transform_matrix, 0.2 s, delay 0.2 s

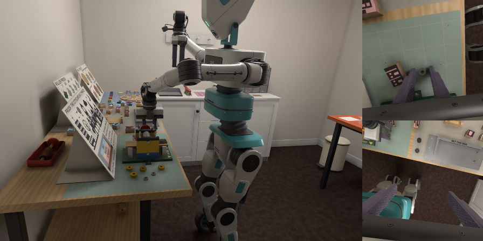R 262 -216 1196, 0 0 -100, 0 -100 0, 128. L 459 17 854, -1 0 -100, -100 7 1, 34. Base. Camera 655 1122 1327, -29 -91 -31, -96 29 5
right matrix: 1.000 -0.002 0.001 0.262 -0.002 -1.000 0.002 -0.216 0.001 -0.002 -1.000 1.196; gripper: 0.128
left matrix: -0.071 -0.997 -0.005 0.459 -0.997 0.071 0.004 0.017 -0.003 0.005 -1.000 0.854; gripper: 0.034
base: 0.000 0.000 0.000

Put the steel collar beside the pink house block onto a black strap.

left matrix: -0.071 -0.997 -0.004 0.459 -0.997 0.071 0.003 0.017 -0.003 0.005 -1.000 0.855; gripper: 0.000
